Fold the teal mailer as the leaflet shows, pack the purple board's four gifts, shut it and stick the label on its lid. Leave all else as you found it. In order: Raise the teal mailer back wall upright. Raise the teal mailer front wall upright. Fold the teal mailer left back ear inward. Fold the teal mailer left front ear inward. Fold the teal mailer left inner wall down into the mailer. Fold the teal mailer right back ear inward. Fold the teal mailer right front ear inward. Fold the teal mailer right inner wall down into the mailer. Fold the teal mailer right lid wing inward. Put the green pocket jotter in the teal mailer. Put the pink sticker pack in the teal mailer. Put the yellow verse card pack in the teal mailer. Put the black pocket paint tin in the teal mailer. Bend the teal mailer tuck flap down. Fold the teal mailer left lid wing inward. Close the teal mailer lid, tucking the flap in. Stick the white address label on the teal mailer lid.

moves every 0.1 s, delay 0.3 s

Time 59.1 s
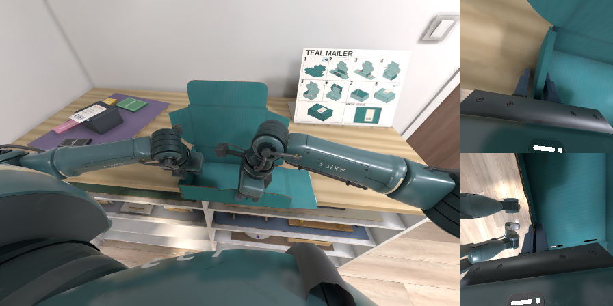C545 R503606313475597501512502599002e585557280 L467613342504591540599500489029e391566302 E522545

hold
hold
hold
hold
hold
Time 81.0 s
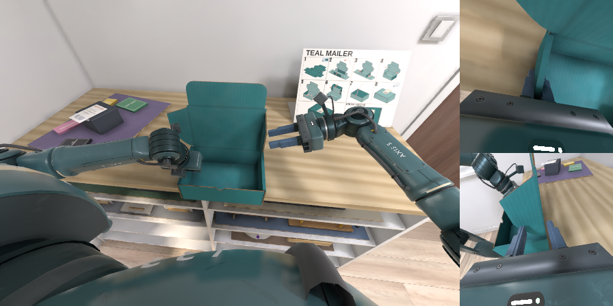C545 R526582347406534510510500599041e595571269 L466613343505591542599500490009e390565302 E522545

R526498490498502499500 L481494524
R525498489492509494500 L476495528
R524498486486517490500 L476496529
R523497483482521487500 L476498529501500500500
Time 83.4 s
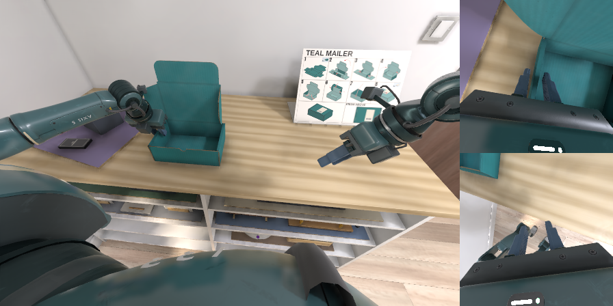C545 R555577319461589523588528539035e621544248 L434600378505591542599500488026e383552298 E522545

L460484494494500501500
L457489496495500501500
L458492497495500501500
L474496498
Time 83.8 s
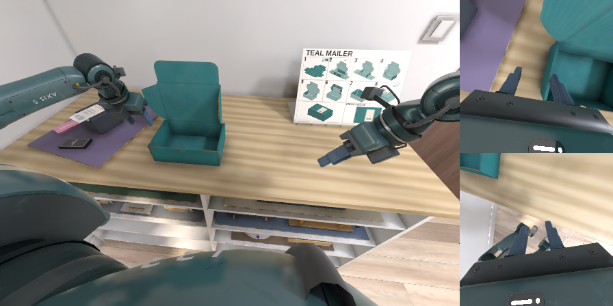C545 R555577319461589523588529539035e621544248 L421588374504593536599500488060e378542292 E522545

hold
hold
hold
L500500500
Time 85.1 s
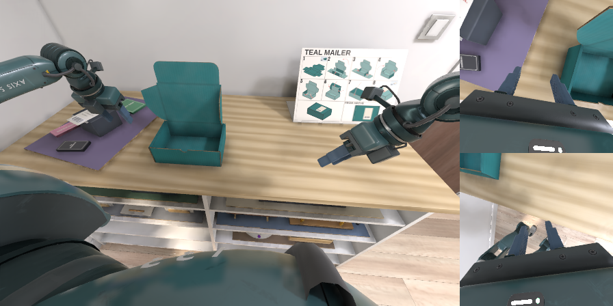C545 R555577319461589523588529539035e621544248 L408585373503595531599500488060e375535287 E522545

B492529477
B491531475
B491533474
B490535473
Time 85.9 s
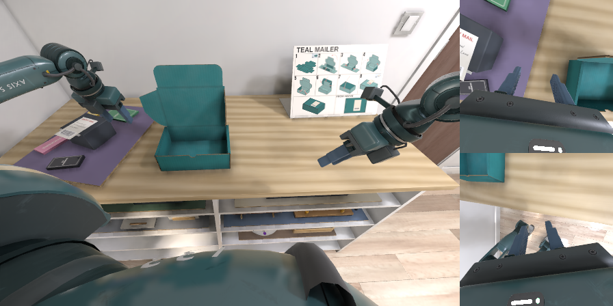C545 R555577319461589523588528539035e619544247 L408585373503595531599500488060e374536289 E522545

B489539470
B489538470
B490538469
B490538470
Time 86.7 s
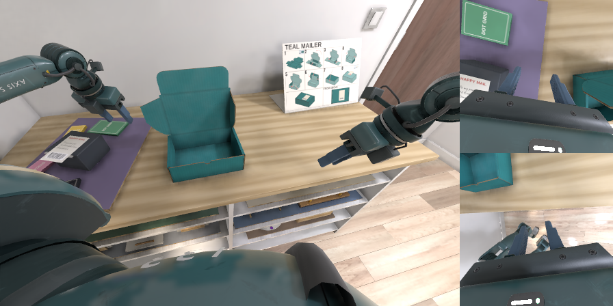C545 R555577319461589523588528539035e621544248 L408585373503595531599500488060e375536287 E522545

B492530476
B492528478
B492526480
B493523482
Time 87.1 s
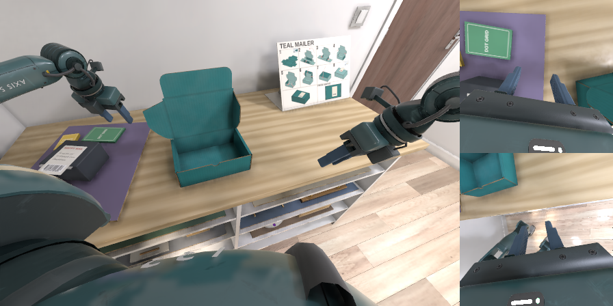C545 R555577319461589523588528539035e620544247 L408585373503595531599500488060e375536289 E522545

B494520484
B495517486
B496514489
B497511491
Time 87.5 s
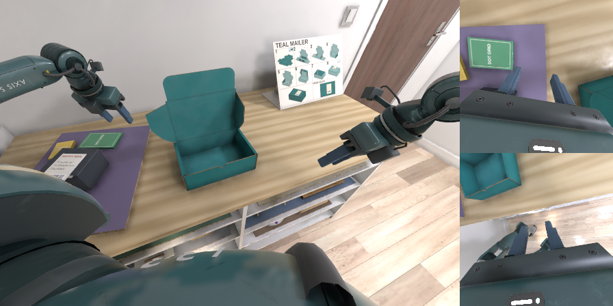C545 R555577319461589523588528539035e620544247 L408585373503595531599500488060e375536288 E522545

B498507494
B499504497
hold
hold
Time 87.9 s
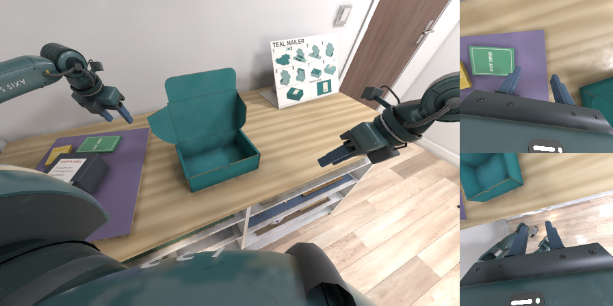C545 R555577319461589523588528539035e621544248 L408585373504595531599500488060e376536288 E522545

E502500
E517498
E545493
E573488
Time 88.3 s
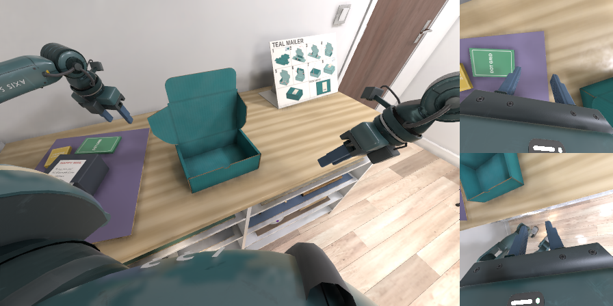C545 R556577319461589523588528539035e621544248 L408585374503595531599500488060e376535288 E522545

E588486
E580487
E553492
hold
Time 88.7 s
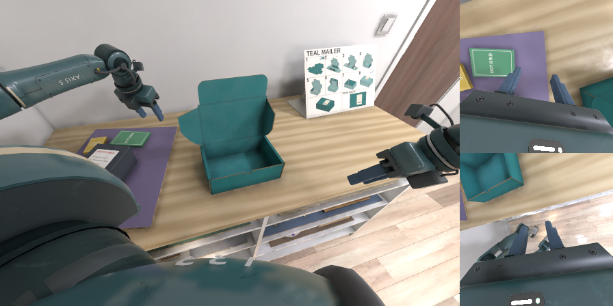C543 R576578301468589532595528516035e622544216 L447586391511595529593500464060e394536316 E536543

hold
hold
hold
hold
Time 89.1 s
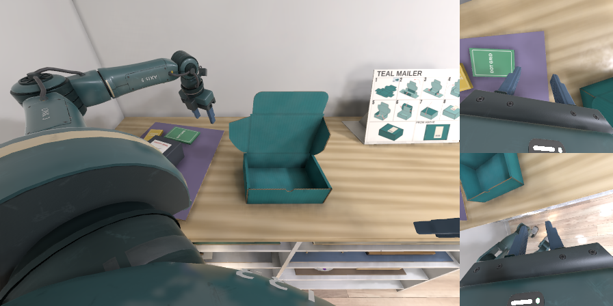C541 R588579285474589537596528498035e617545193 L477586397516595527585500447060e412537333 E547541

hold
L483500508498518506540
L465500517496536511540
L458502520495543513540
L457505520495545514535
L459510519495545514500
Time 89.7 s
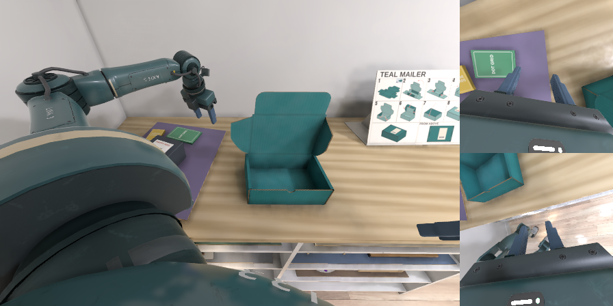C541 R588579285474589537596529498035e617545193 L473586400515596522574504433070e412538333 E547541

L461516518495545514500
L467526515495546515500
L477533511495543514500
L488524506497528509500
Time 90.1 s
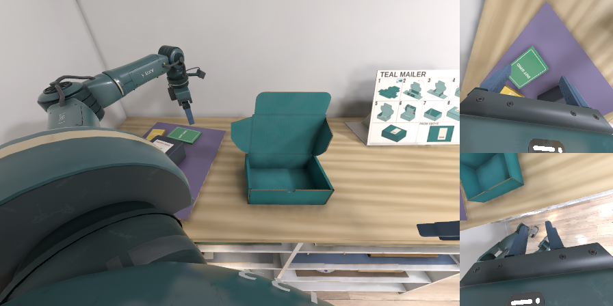C541 R588579285474589537596528498035e617545193 L457588407508599509523507403101e417543337 E547541

L496509502499511504500
hold
hold
hold
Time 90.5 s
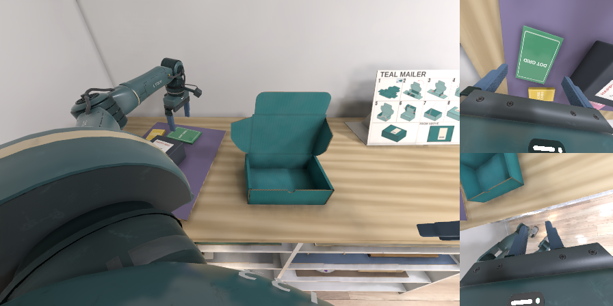C541 R588579285474589537596528498035e617545193 L446600412494600502464500407109e424550340 E547541

hold
L503518501
L506536501
L505537501
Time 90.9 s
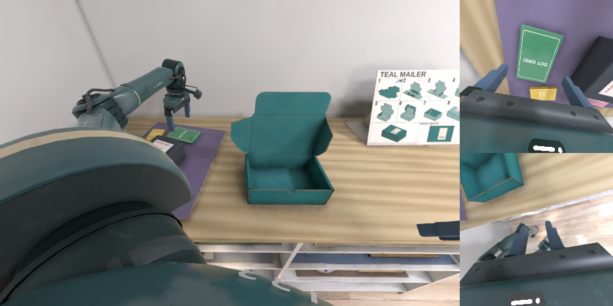C541 R588579285474589537596528498035e617545193 L446600412493600502463500407109e424550341 E547541

L502526500
L500515500
L500509500
hold
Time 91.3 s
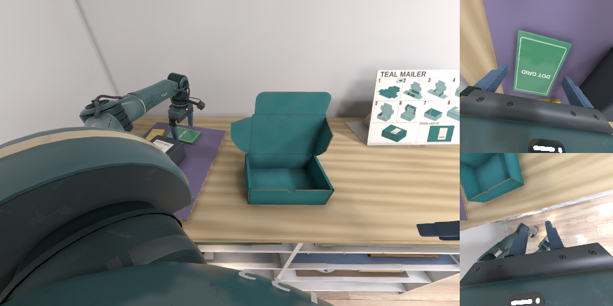C541 R588579285474589537596528498035e617545193 L448614413493600502464500407109e426554341 E547541

L500501500
hold
L500500500500500500497
L500500500
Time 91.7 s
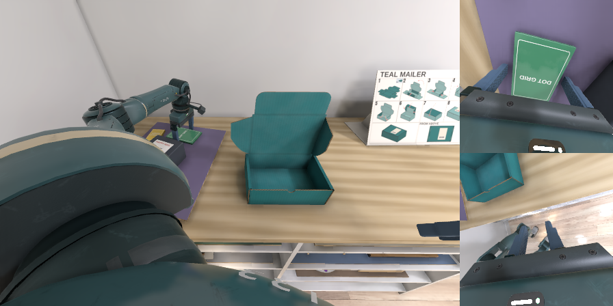C541 R588579285474589537596528498035e617545193 L448616413493600502464500407109e426555341 E547541

L500500500500500500497
hold
L500500500500500500497
hold
L500500500500500500497
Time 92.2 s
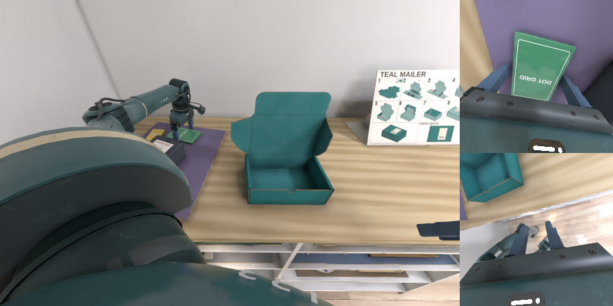C541 R588579285474589537596528498035e617545193 L448616413493600502464500407103e426555341 E547541

hold
L500500500500500500497
hold
L500500500500500500497
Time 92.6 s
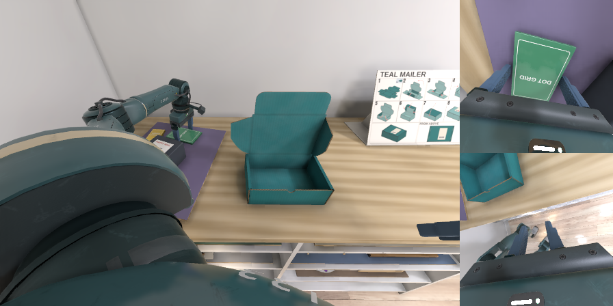C541 R588579285474589537596528498035e617545193 L448616413493600502464500407097e426555341 E547541

hold
L500500500500500500497
hold
L500500500500500500497
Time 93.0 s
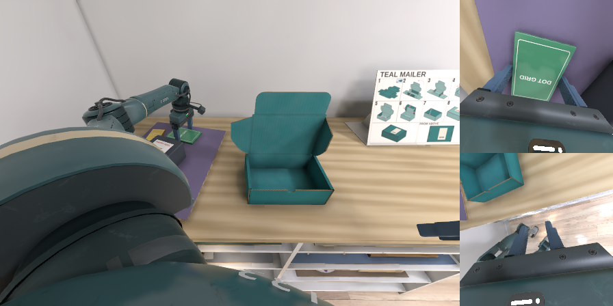C541 R588579285474589537596528498035e617545193 L448616413493600502464500407091e426555341 E547541

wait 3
L500489500
L500477499
L502462495
L504453489
L505450483
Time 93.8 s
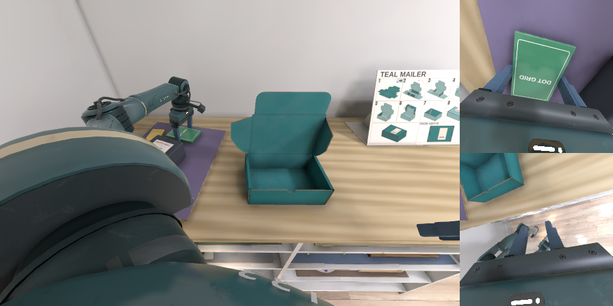C541 R588579285474589537596528498035e617545193 L448611413493600502463500407090e426554341 E547541

L508454477
L511463469500497500500
L513472461500495499500
L514484454500495499500
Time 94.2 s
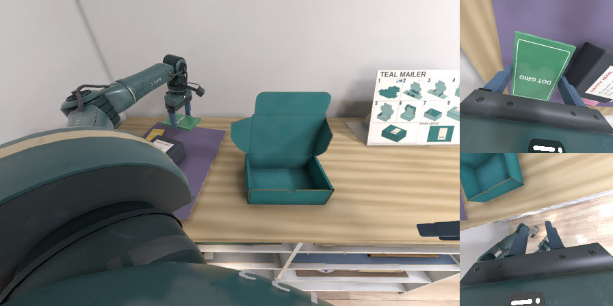C541 R588579285474589537596528498035e617545193 L451591405493600503463500407090e419545338 E547541

L516494450500494500500
L517501449499494500500
L517503450499494499500
L519503451499494499500e490486486
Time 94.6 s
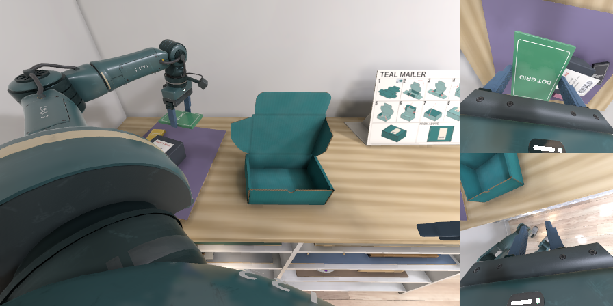C541 R588579285474589537596528498035e617545193 L456583386493600503471501404090e409532330 E547541

L523503452500494499500e494494492
L528503454500494499500
L532504457499494499500
L538504461499494499500
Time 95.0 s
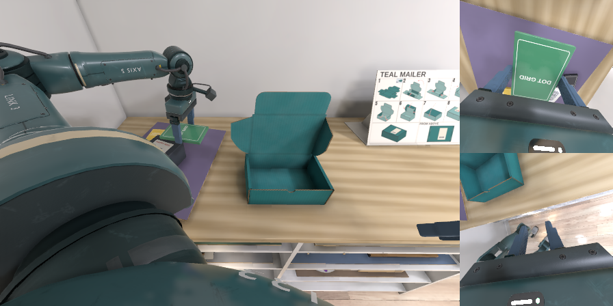C541 R588579285474589537596528498035e617545193 L464584365492600502480501402090e405525324 E547541

L542503467499494499500
L545503473499494499500
L548504479499493499500
L551503485499493499500e558550531
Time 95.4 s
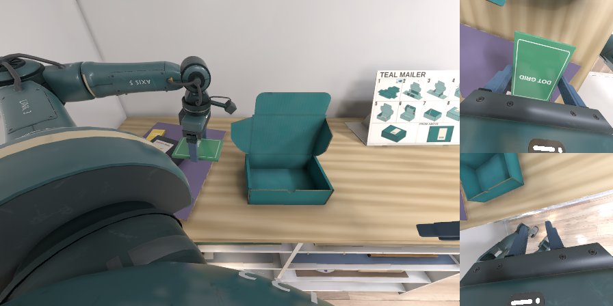C541 R588579285474589537596528498035e617545193 L480585347493600501488500401090e410534331 E547541

L552502491500494499500e558530525
L554502496500496500500e557514521
L552503500499497500500e552500516
L553502503e549492513
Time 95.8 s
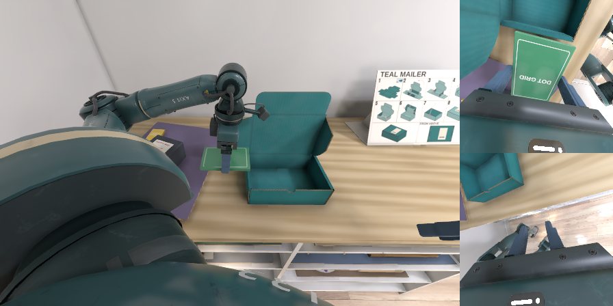C541 R588579285474589537596528498035e617545193 L501586340493600500498500400090e433554344 E547541

L552504504e547489509
L546514504e537486506
L536523504e529493502
L520516503e514501500
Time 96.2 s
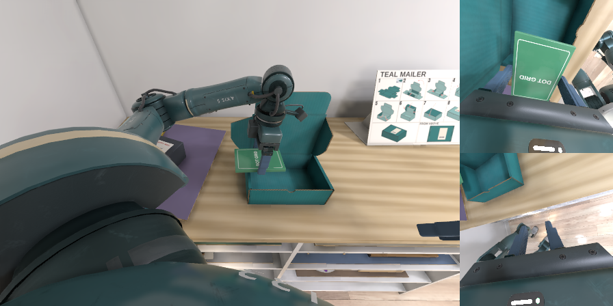C541 R588579285474589537596528498035e617545193 L524587341492600500500500400090e456552350 E547541

L507507500e504500500
hold
L499500500
hold
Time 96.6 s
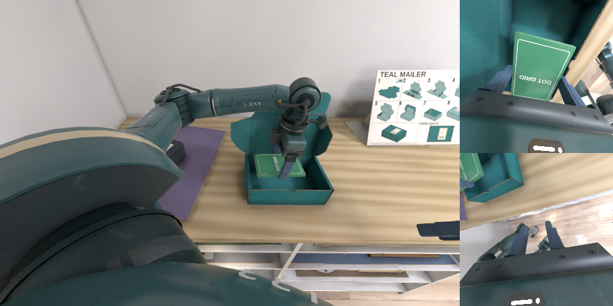C541 R588579285474589537596528498035e617545193 L534594342492600500500500400090e464550351 E547541

hold
L499513500
L499527501501501500500
L499532501
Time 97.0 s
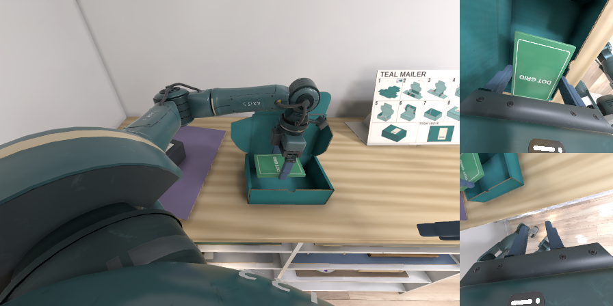C541 R588579285474589537596528498035e617545193 L534594342493600500500500400090e464550351 E547541

L499531501
L499531501
L499530500500501500500
L499524500
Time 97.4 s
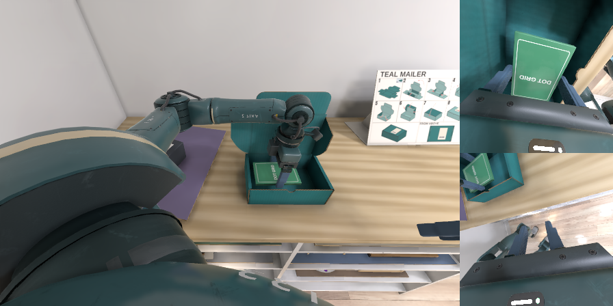C541 R588579285474589537596528498035e617545193 L534605342493600500500500400090e463554350 E547541

L500515500500500500509
L500507500
L500502500
hold
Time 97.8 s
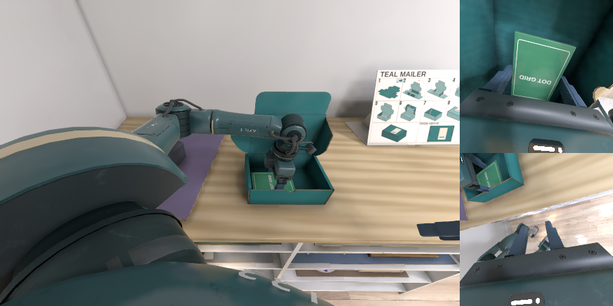C541 R588579285474589537596528498035e617545193 L534617343493600500499500400094e462559349 E547541

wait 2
L500478500
L500455500
L500445500
L495448499500500500497
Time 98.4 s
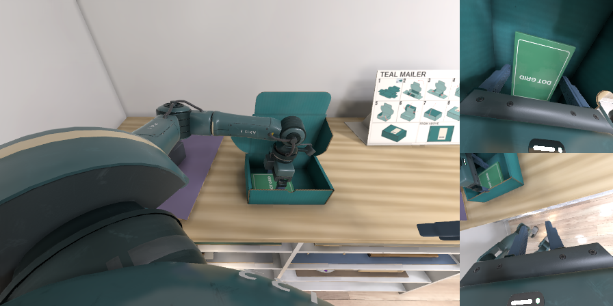C541 R588579285474589537596528498035e617545193 L533617342492600500499500400099e462558349 E547541

L482455499
L468465498500500500497
L456479497
L449492496499500500497
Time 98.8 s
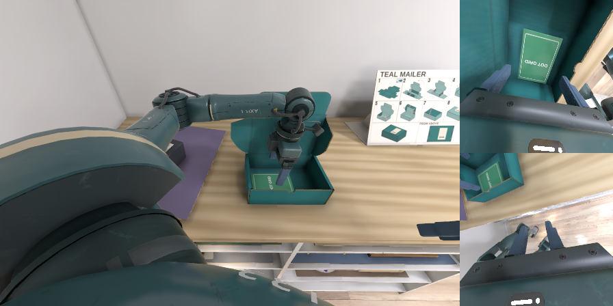C541 R588579285474589537596529498035e617545193 L533596342493600500499500400096e462551350 E547541

L446499496
L446499497500499501497
L446499499500494501500
L447499501500489500497
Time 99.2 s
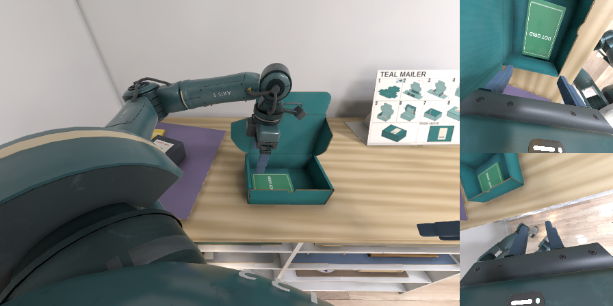C541 R588579285474589537596529498035e617545193 L512586341494600500499500400090e439546348 E547541

L446498502501486500500
L447498503501484499497
L446498505500482499500
L446498507500482500497e461484452
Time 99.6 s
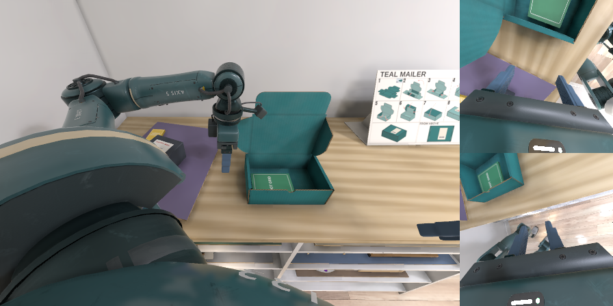C541 R588579285474589537596529498035e617545193 L488586341494600500510500401084e414539335 E547541

L447498509501483500500e469488453
L447498511501483500497e473490453
L447498512501483500500
L448498514501483499497
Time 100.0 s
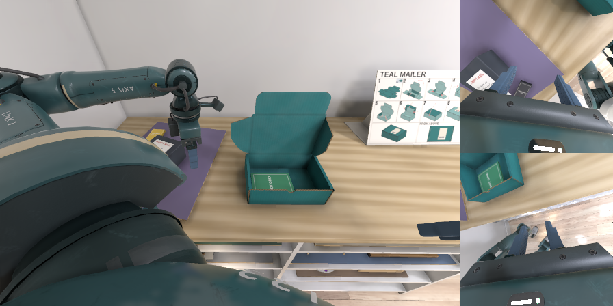C541 R588579285474589537596529498035e617545193 L465585343495600499536501407078e396531313 E547541

L449498515500483499500
L449497516500483500500e493497476
L449497517501482500500e496500483
L450497518501482500500e497499487
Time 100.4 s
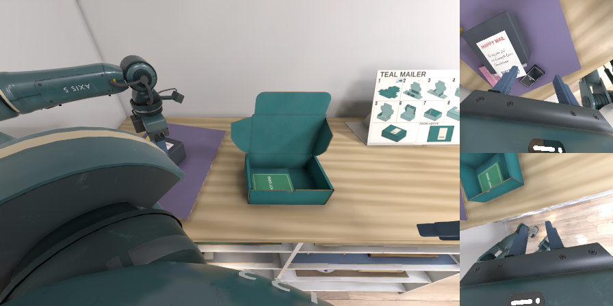C541 R588579285474589537596529498035e617545193 L442584349498600499559501419072e389528296 E547541

L450498518501483500500e498499491
L450500519501483500500e499500496
L453510518501484500500e500502501
L459522515501486500500e500505503
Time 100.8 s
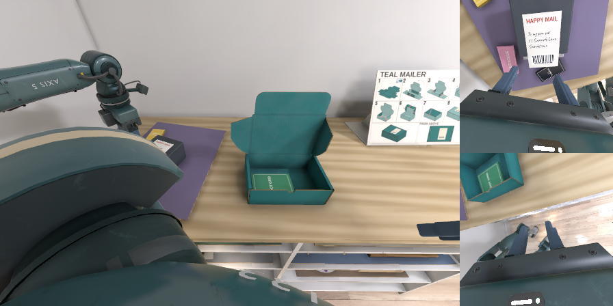C541 R588579285474589537596528498035e617545193 L420583357499600499579500438072e387528290 E547541

L474537510501492500500
L488544505
L496530502
hold
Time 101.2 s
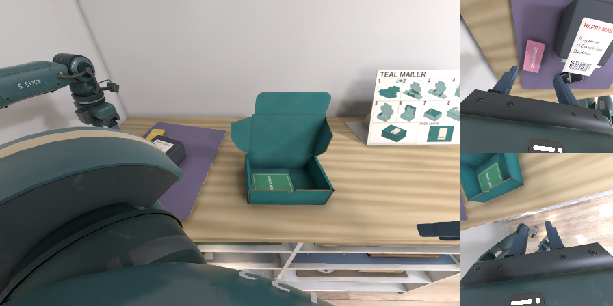C541 R588579285474589537596528498035e617545193 L401590364500600500590500457072e387529291 E547541

L501500500
hold
hold
hold
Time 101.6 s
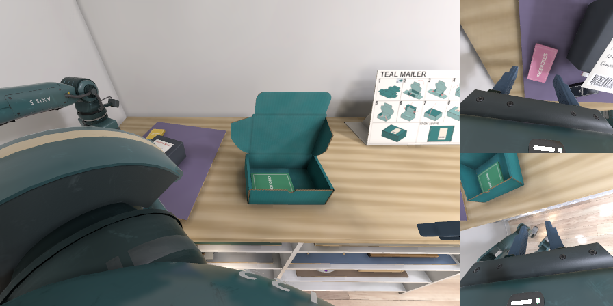C541 R588579285474589537596528498035e617545193 L399600365500600500591500458072e387530292 E547541

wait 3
L505518497500503500507
L508536495500505500500e500509504
L506536497
L502526499
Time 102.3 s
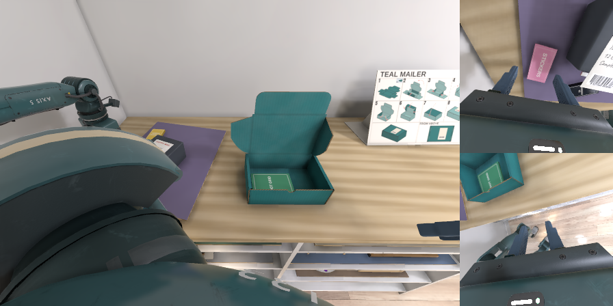C541 R588579285474589537596528498035e617545193 L400603365500600500590500456077e387531292 E547541

L500516499
L500508500
L500504500
hold
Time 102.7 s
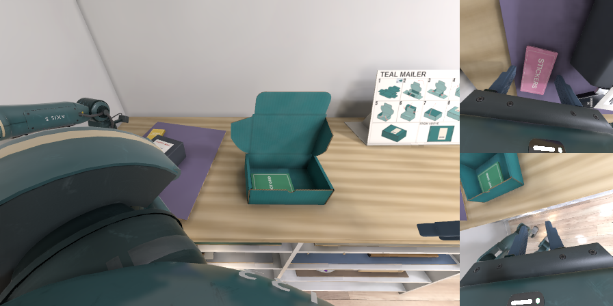C541 R588579285474589537596528498035e617545193 L402615364500600500589500454079e388533294 E547541

hold
L500499500500501500497
hold
hold
